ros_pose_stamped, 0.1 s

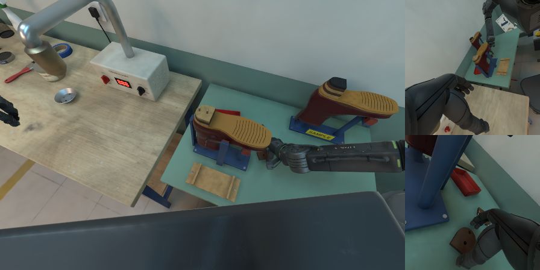R 368 -292 20, 2 0 -100, 99 11 2, 65, tips 12 1 105, 20 78 106, 5 78 105, -8 34 55, -18 33 50. L 304 361 411, 0 0 -100, -46 89 0, 66, tips 13 0 105, 18 -79 105, 3 -79 105, -10 -79 102, -23 -79 90. Base. Head -5 61. Camera 117 -6 662, 49 -5 -87, -10 -100 0
right_pose: {position: {x: 0.3676, y: -0.2915, z: 0.0198}, orientation: {x: 0.669, y: 0.743, z: 0.008, w: 0.007}}
right_gripper: {position: 0.0646}
right_thumb: {thumb_x: 0.0124, thumb_y: 0.0008, thumb_z: 0.1045}
right_index: {index_x: 0.0199, index_y: 0.0780, index_z: 0.1056}
right_middle: {middle_x: 0.0053, middle_y: 0.0779, middle_z: 0.1053}
right_ring: {ring_x: -0.0080, ring_y: 0.0339, ring_z: 0.0554}
right_little: {little_x: -0.0181, little_y: 0.0331, little_z: 0.0499}
left_pose: {position: {x: 0.3037, y: 0.3611, z: 0.4105}, orientation: {x: 0.234, y: -0.972, z: 0.000, w: 0.001}}
left_gripper: {position: 0.0662}
left_thumb: {thumb_x: 0.0126, thumb_y: -0.0001, thumb_z: 0.1045}
left_index: {index_x: 0.0177, index_y: -0.0788, index_z: 0.1052}
left_middle: {middle_x: 0.0034, middle_y: -0.0790, middle_z: 0.1052}
left_ring: {ring_x: -0.0105, ring_y: -0.0795, ring_z: 0.1022}
left_little: {little_x: -0.0234, little_y: -0.0789, little_z: 0.0903}
base: {forward: 0.0000, left: 0.0000, turn_left: 0.000}
head: {pan: -0.095, tilt: 1.060}

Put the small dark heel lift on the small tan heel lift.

right_pose: {position: {x: 0.3678, y: -0.2915, z: 0.0083}, orientation: {x: 0.669, y: 0.743, z: 0.008, w: 0.007}}
right_gripper: {position: 0.0643}
right_thumb: {thumb_x: 0.0125, thumb_y: 0.0017, thumb_z: 0.1050}
right_index: {index_x: 0.0198, index_y: 0.0779, index_z: 0.1055}
right_middle: {middle_x: 0.0053, middle_y: 0.0772, middle_z: 0.1053}
right_ring: {ring_x: -0.0080, ring_y: 0.0331, ring_z: 0.0554}
right_little: {little_x: -0.0176, little_y: 0.0325, little_z: 0.0498}
left_gripper: {position: 0.0666}
left_thumb: {thumb_x: 0.0129, thumb_y: 0.0006, thumb_z: 0.1045}
left_index: {index_x: 0.0177, index_y: -0.0794, index_z: 0.1051}
left_middle: {middle_x: 0.0034, middle_y: -0.0791, middle_z: 0.1053}
left_ring: {ring_x: -0.0105, ring_y: -0.0793, ring_z: 0.1022}
left_little: {little_x: -0.0238, little_y: -0.0802, little_z: 0.0897}
